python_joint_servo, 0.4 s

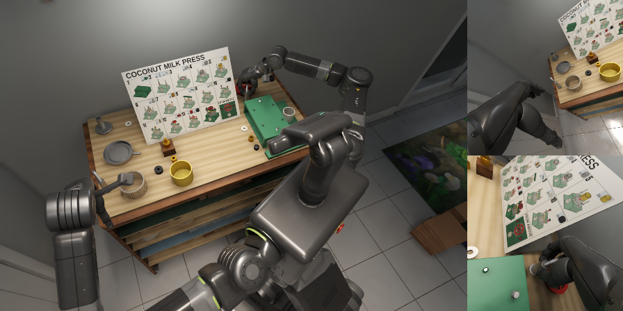R joints 90 70 -86 91 93 -55 -7, 530 -372 91, 0 0 -100, 89 45 0, 14, tips 16 34 124, 24 62 125, 6 63 125, -10 40 61, -21 40 55. L joints 125 80 -78 112 97 -95 24, 372 367 320, 0 0 -100, -98 18 0, 96, tips 15 12 123, 21 -106 124, 4 -106 125, -13 -107 122, -28 -104 102. Torso joints 291. Base. Camera -60 351 977, 37 -41 -83, -72 -69 1
right.servo_j([1.573, 1.218, -1.502, 1.591, 1.627, -0.959, -0.116])
right.gripper.move(0.014)
right.move_thumb(0.016, 0.034, 0.124)
right.move_index(0.024, 0.062, 0.125)
right.move_middle(0.006, 0.063, 0.125)
right.move_ring(-0.010, 0.040, 0.061)
right.move_little(-0.021, 0.040, 0.055)
left.servo_j([2.179, 1.398, -1.360, 1.956, 1.701, -1.652, 0.425])
left.gripper.move(0.096)
left.move_thumb(0.015, 0.012, 0.123)
left.move_index(0.021, -0.106, 0.124)
left.move_middle(0.004, -0.106, 0.125)
left.move_ring(-0.013, -0.107, 0.122)
left.move_little(-0.028, -0.104, 0.102)
torso.move(0.291)
base.move(0.000, 0.000, 0.000)

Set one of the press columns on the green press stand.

right.servo_j([1.633, 1.128, -1.375, 1.305, 1.927, -1.281, -0.713])
right.gripper.move(0.000)
right.move_thumb(0.017, 0.052, 0.117)
right.move_index(0.023, 0.053, 0.121)
right.move_middle(0.005, 0.053, 0.121)
right.move_ring(-0.010, 0.041, 0.058)
right.move_little(-0.021, 0.041, 0.053)
